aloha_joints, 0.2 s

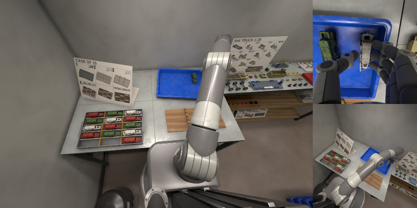R joints 20 64 -17 47 -8 84 40, 724 -341 64, 0 0 -100, -14 -99 0, 29, tips 0 -27 176, 30 24 178, 0 25 178, -30 25 178. Torso joints 694. Base. Head -5 57. Camera 10 151 770, 54 -4 -84, -8 -100 0
[0.356, 1.120, -0.296, 0.817, -0.143, 1.463, 0.704, 0.19, 0.000, -0.027, 0.176, 0.030, 0.024, 0.178, 0.000, 0.025, 0.178, -0.030, 0.025, 0.178, 0.694, 0.000, 0.000, 0.000, -0.081, 1.001]

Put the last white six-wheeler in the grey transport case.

[0.356, 1.129, -0.294, 0.823, -0.135, 1.442, 0.712, 0.19, 0.000, -0.027, 0.176, 0.030, 0.024, 0.178, 0.000, 0.025, 0.178, -0.030, 0.025, 0.178, 0.694, 0.000, 0.000, 0.000, -0.080, 1.001]
